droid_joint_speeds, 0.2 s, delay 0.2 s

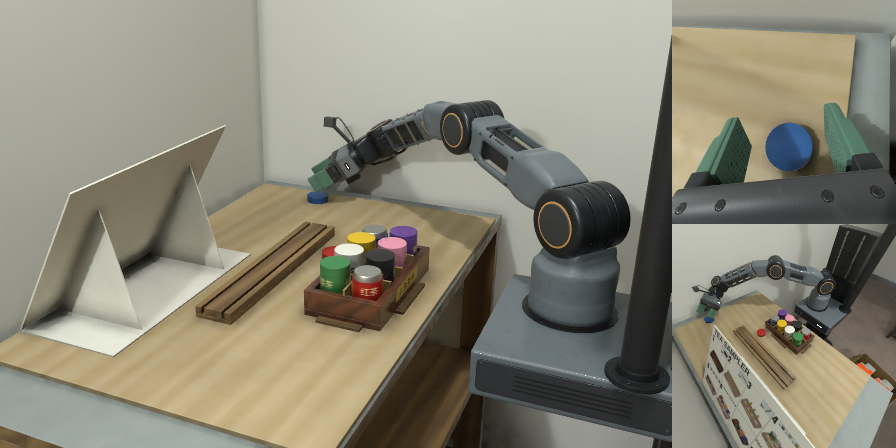R joints 39 68 45 67 52 83, 698 -338 866, 80 29 -53, 34 -94 0, 70. Torso joints 422. Base. Camera -54 1205 1444, 39 -84 -38, -91 -41 0

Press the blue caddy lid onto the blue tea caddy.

[0.00, 0.07, -0.01, 0.05, -0.02, -0.08, 0.33, 0.000, 0.000, 0.000, 0.00]
